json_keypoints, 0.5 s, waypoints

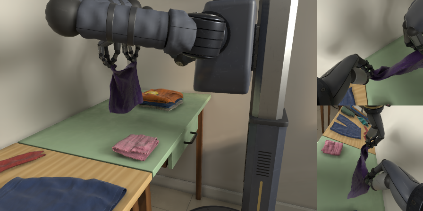R 462 -110 1082, 0 1 -100, 43 90 1, 0, tips 18 41 124, 23 52 126, 8 52 126, -12 47 122, -28 49 109. L 463 57 1083, 0 0 -100, -99 -11 0, 0, tips 15 -50 121, 23 -59 126, 3 -53 125, -12 -48 122, -28 -50 109. Base. Camera -70 824 1201, 39 -87 -31, -92 -39 -4
{"right": {"points": [461.7, -111.2, 1202.3, 457.3, -119.2, 1082.3, 465.9, -101.2, 1082.4], "thumb": [18.5, 41.4, 124.2], "index": [22.8, 51.7, 126.1], "middle": [7.9, 51.8, 125.5], "ring": [-12.1, 46.7, 121.9], "little": [-27.7, 48.7, 108.7]}, "left": {"points": [462.8, 56.9, 1202.6, 452.9, 55.8, 1082.6, 472.8, 58.1, 1082.6], "thumb": [15.1, -49.6, 120.7], "index": [22.6, -58.6, 126.5], "middle": [3.2, -52.6, 124.7], "ring": [-12.4, -48.2, 121.7], "little": [-27.8, -50.2, 108.9]}, "base": [0.0, 0.0, 0.000]}

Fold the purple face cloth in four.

{"right": {"points": [461.4, -111.3, 1202.3, 457.0, -119.4, 1082.3, 465.7, -101.3, 1082.4], "thumb": [21.7, 82.1, 98.7], "index": [17.9, 25.5, 112.3], "middle": [5.0, 39.3, 118.4], "ring": [-12.1, 46.6, 121.9], "little": [-27.6, 49.1, 108.7]}, "left": {"points": [462.8, 57.5, 1202.8, 453.4, 54.9, 1082.7, 472.3, 61.6, 1082.8], "thumb": [20.7, -78.2, 102.0], "index": [19.6, -32.3, 114.1], "middle": [4.5, -42.8, 119.0], "ring": [-12.4, -48.1, 121.7], "little": [-27.7, -50.7, 108.9]}}
